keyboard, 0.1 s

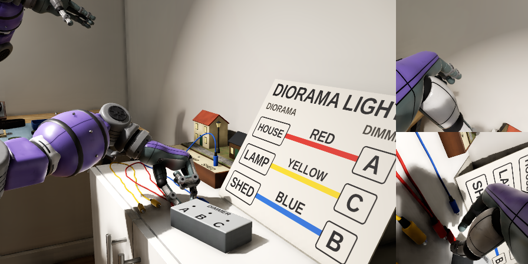R -28 331 829, 36 80 -49, 86 -8 50, 9, tips 15 30 124, 15 64 126, 7 44 75, -10 40 66. L -351 -52 1299, 78 60 -17, -30 13 -94, 96, tips 15 12 123, 21 -106 124, 4 -106 125, -13 -107 122. Base. Camera 1159, 0 22 98, 100 0 0

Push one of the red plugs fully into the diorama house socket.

R> a1 f4
